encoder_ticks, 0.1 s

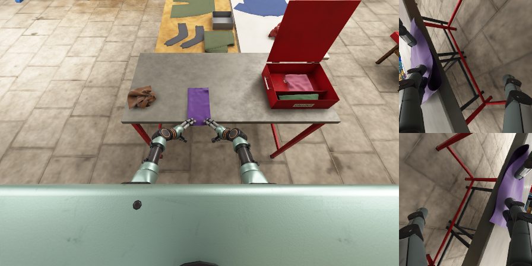R joints 7 -6 62 38 -39 -67, 547 -75 824, 53 47 -70, 53 46 71, 126, tips 0 -75 145, 12 74 146, -12 74 147. L joints 7 -6 61 39 -39 -68, 548 74 824, 53 -48 -70, -52 47 -71, 126, tips 0 75 146, 12 -74 147, -12 -74 147. Torso joints 896. Base. Head 0 63. Camera 117 0 1637, 45 0 -89, 0 -100 0
2126,1979,2748,2485,1605,1290,126,0,-75,145,12,74,146,-12,74,147,2132,1981,2740,2493,1599,1278,126,0,75,146,12,-74,147,-12,-74,147,896,0,0,2048,2049,2766

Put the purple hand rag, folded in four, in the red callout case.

2120,1976,2759,2497,1611,1285,120,0,-70,145,12,69,146,-12,69,147,2130,1983,2746,2514,1604,1269,120,0,70,146,12,-69,147,-12,-69,147,896,0,0,2048,2047,2765
